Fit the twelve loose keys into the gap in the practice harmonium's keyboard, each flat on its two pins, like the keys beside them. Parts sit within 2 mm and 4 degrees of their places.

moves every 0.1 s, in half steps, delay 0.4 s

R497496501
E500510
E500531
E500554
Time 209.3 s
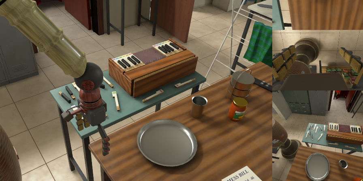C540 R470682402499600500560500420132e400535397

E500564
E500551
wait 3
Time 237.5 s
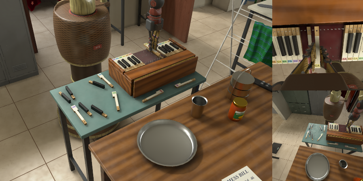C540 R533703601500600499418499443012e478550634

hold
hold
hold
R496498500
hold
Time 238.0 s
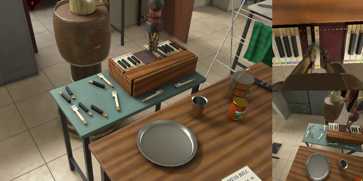C540 R533706601500600500418500443012e479551633

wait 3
R496498498
R496502498
R497506501
R497508501
R497506501
R497506501
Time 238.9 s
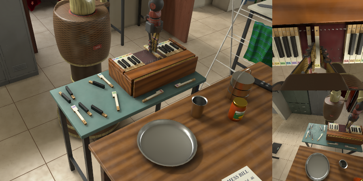C540 R533706601500600500418500443012e479551633

R497508501
R497508501
R497506501
R497506501
R497506501
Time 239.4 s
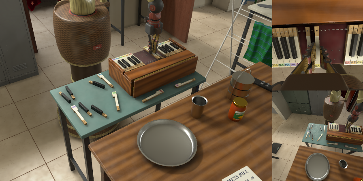C540 R533709601500600500418500443012e480553632

R498504499
hold
R497496501
hold
hold
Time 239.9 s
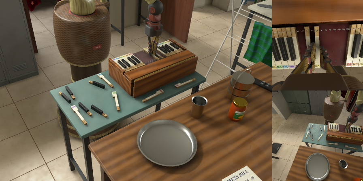C540 R533711601500600500418500443012e482554631

hold
hold
hold
R498498499500500500510
R498498499500500500505
hold
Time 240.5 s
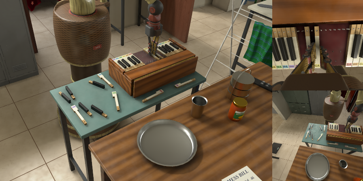C540 R533711601500600500418500443012e482554631

hold
hold
hold
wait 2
R497482501
R497466501500500500503
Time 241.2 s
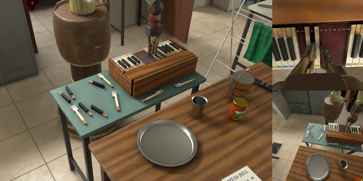C540 R533711601500600500418500443017e482554631

R497454501
R491458495
R480472474500504500500
R466488448500508500500
R452496420500512500500
R438498402500514500500
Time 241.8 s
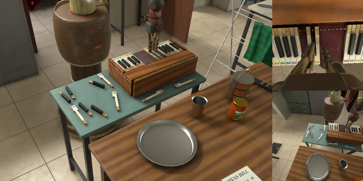C540 R533705601500600500418500443020e479551633

R432498397500516500500
R432496397500516500500
R432496397497516501500
R432496397497516501500
R432496397497516501500
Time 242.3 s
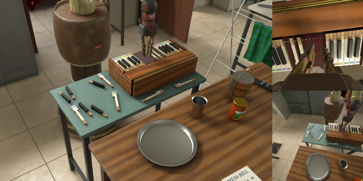C540 R522703582500600501413500451020e472550626

R433496395499516502500
R433498395499516502500
R433498395497516501500
R432504397497516501500
R434516398497516501500
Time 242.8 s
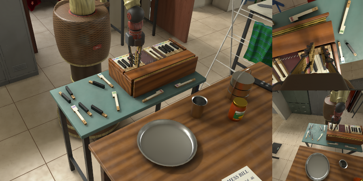C540 R504702554501600501407501464020e464553611

R445550415497514501500
R459582436499510502500
R477600466
R493598487497502501500
R499572502
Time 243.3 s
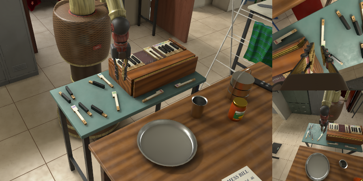C540 R487705526501600501402501479020e455560596

R502542505
R502516505
hold
hold
hold
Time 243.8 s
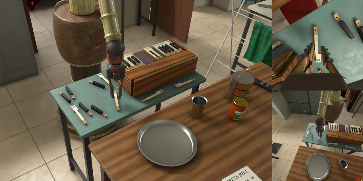C540 R483729519500600501402500482020e456578583

hold
hold
R501496503
hold
R501496503
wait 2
R503510504
R503522504
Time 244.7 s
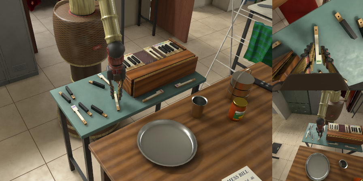C540 R483730520500600500402500482020e457579582

R503526504
R502522501
R499512502
hold
hold
R499496502500500500480
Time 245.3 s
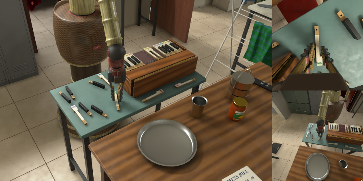C540 R484734520500600500402500482020e458582581

hold
hold
hold
hold
hold
